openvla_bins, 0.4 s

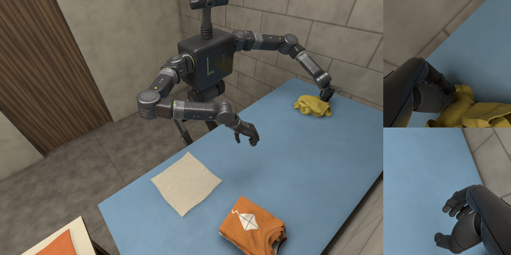R 250 61 978, 9 72 69, 99 -10 -3, 39, tips 15 20 124, 21 74 126, 4 74 125, -13 75 122, -27 76 109. L 873 -173 1357, 10 72 69, -86 40 -30, 0, tips 14 -40 125, 21 -51 126, 4 -50 125, -12 -47 122, -28 -48 109. Base. Camera 1712, -9 -72 -69

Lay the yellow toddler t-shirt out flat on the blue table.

128 128 128 128 128 128 105 128 128 128 128 128 128 128 128 128 128 128 128 128 128 128 124 113 111 131 135 132 0 128 128 128 128 128 128 128 128 128 128 128 128 128 128 128 128 128 128
